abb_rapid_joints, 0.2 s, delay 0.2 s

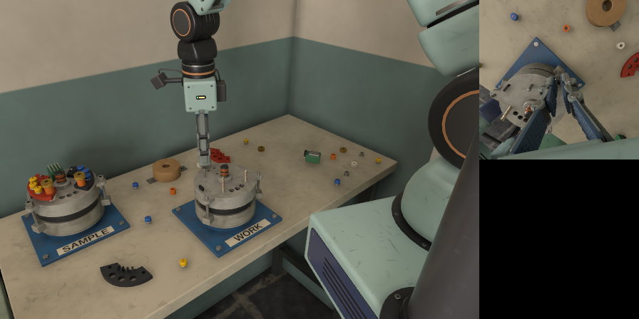R joints -23 34 7 106 -6 41 -47, 452 231 125, 0 0 -100, 99 -16 0, 10. Torso joints 377. Base. Camera -203 349 513, 82 -25 -52, -29 -96 0
MoveAbsJ [-23.1,34.3,7.2,105.8,-6.5,40.5,-47.0], vmax, fine, tool0;
g_MoveTo 10.0;
Set_torso [376.9];
Set_base [0.0,0.0,0.0];

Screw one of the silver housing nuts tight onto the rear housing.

MoveAbsJ [-34.7,34.4,-7.4,105.6,5.9,40.7,-3.5], vmax, fine, tool0;
g_MoveTo 0.2;
Set_base [-0.1,0.0,0.0];
